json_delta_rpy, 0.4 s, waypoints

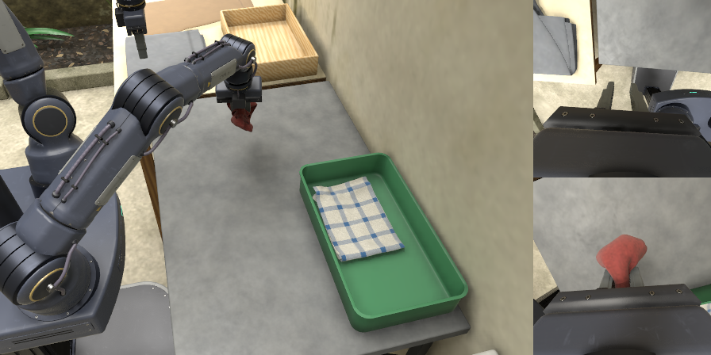R 512 237 954, 7 26 -96, 98 -21 1, 20. L 286 405 1071, 0 0 -100, 0 -100 0, 28. Base. Camera 356 -705 1714, 16 67 -73, 97 -23 0

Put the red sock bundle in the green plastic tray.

{"right": {"position": {"x": 68.2, "y": -153.9, "z": 16.1}, "rotation": {"roll": 1.2, "pitch": -0.3, "yaw": -23.9}, "grip": 0.10}, "left": {"position": {"x": 0.0, "y": 0.2, "z": 0.0}, "grip": 0.25}}
